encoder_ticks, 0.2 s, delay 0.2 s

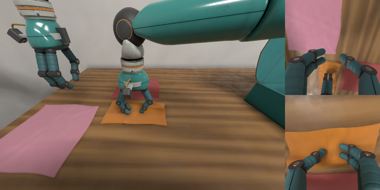R joints 79 22 -74 80 73 -83 -12, 446 26 818, 1 0 -100, 8 100 0, 31, tips 0 -25 145, 12 24 147, -12 23 147. L joints 92 65 -88 102 -85 75 55, 462 222 924, 0 0 -100, 100 0 0, 33, tips 0 25 145, 12 -24 146, -12 -24 146. Torso joints 482. Base. Head 0 35. Camera 196 0 1055, 82 0 -57, 0 -100 0
2946,2294,1203,2964,2881,1098,1916,31,0,-25,145,12,24,147,-12,23,147,3096,2784,1052,3210,1084,2903,2679,33,0,25,145,12,-24,146,-12,-24,146,482,0,0,2048,2046,2446

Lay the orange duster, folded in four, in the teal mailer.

2945,2293,1202,2961,2880,1100,1915,19,0,-20,145,12,17,146,-12,17,147,3096,2784,1052,3210,1085,2903,2679,33,0,26,145,12,-24,146,-12,-25,146,482,0,0,2048,2046,2446
